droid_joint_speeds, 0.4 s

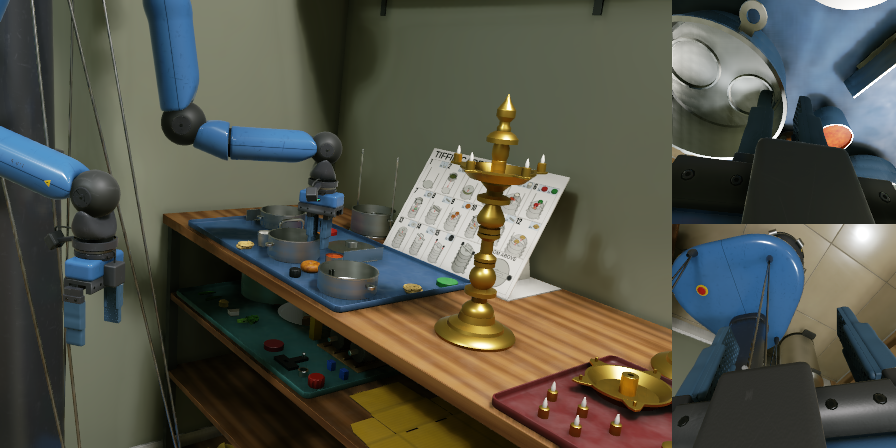R joints 0 -36 111 0 -75 0, 190 -216 851, 0 0 -100, 0 -100 0, 94. L joints 19 1 90 0 -91 59, 419 334 890, 0 0 -100, 98 -19 0, 22. Torso joints 845. Base. Camera 785 -1124 1308, -21 95 -24, 97 24 8

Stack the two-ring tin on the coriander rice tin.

[0.01, 0.00, 0.00, 0.00, 0.00, -0.01, 0.00, -0.01, -0.01, 0.01, 0.00, -0.01, 0.01, 1.00, 0.000, 0.000, 0.000, 0.000]
